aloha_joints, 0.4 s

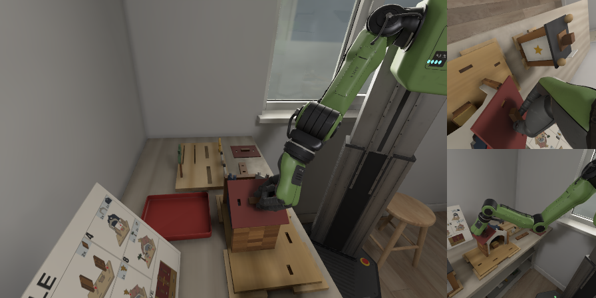R joints 28 14 87 -88 -58, 587 -337 190, 1 -69 -72, 72 51 -48, 4, tips 15 33 125, 16 59 126, 7 45 65, -10 42 58. Torso joints 877. Base. Camera 952 -252 536, -77 -40 -50, -48 88 4
[0.493, 0.247, 1.515, -1.538, -1.015, 0.04, 0.015, 0.033, 0.125, 0.016, 0.059, 0.126, 0.007, 0.045, 0.065, -0.010, 0.042, 0.058, 0.877, 0.000, 0.000, 0.000]

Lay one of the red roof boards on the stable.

[0.480, 0.249, 1.496, -1.507, -1.000, 0.00, 0.015, 0.041, 0.123, 0.017, 0.052, 0.124, 0.006, 0.045, 0.065, -0.010, 0.042, 0.058, 0.877, 0.000, 0.000, 0.000]
